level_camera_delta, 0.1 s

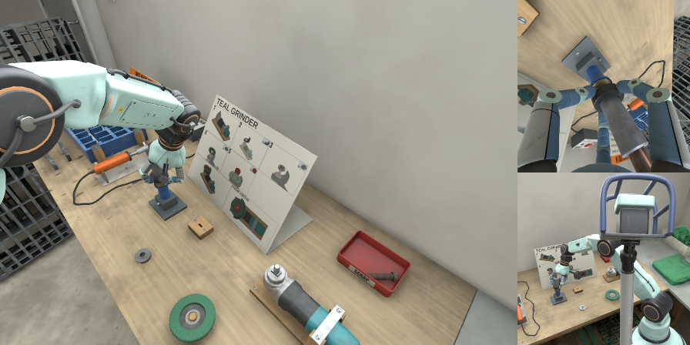R -270 534 592, -38 91 17, -83 -42 36, 41, tips 0 -22 142, 28 14 145, -29 16 146. Base. Camera 664, 1 66 75, 100 -1 0

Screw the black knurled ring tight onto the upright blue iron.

R500500494500547500485t500519490i461483475m539479474 B500500500
